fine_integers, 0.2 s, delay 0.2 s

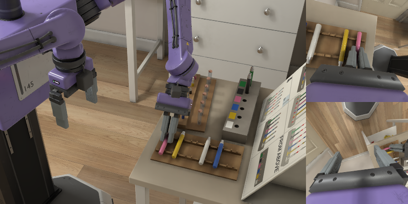R 333 -99 236, 0 0 -100, 0 100 0, 94. L 449 118 24, 14 -63 -77, -98 -22 0, 11. Base. Camera 874 -639 856, -41 66 -63, 85 52 -1
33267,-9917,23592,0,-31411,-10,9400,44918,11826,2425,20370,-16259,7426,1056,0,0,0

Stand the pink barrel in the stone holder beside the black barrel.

33264,-9929,23596,-1,-31413,-11,9400,45665,13695,5827,20355,-18309,6955,0,4,-1,1
